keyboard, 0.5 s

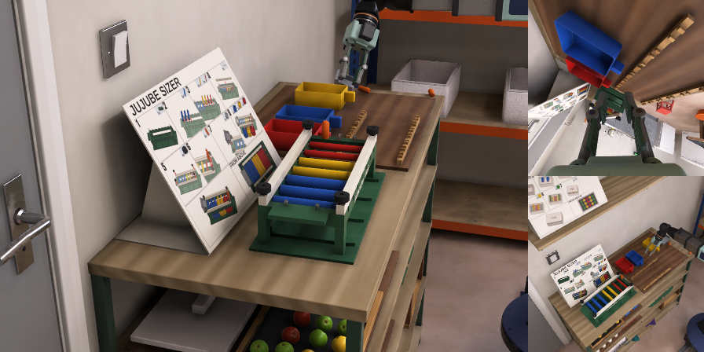R 207 536 1809, -28 75 -59, 91 41 8, 27. Base. Camera 1526, 0 41 91, 100 1 0

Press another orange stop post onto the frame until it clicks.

> d33 f15 w115 i22 q9 j1
